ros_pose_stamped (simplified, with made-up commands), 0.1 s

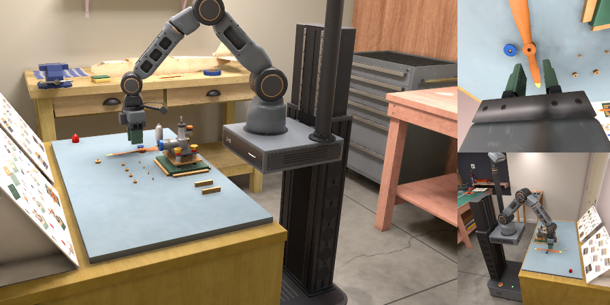R 495 -128 71, -1 0 -100, 1 100 0, 32. Base. Camera 852 1285 550, -42 -84 -34, -90 44 2
pose: {position: {x: 0.4948, y: -0.1277, z: 0.0715}, orientation: {x: -0.003, y: -1.000, z: -0.001, w: 0.004}}
gripper: {position: 0.0325}
base: {forward: 0.0000, left: 0.0000, turn_left: 0.000}

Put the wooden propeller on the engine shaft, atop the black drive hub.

pose: {position: {x: 0.4963, y: -0.1284, z: 0.0619}, orientation: {x: -0.002, y: -1.000, z: 0.000, w: 0.002}}
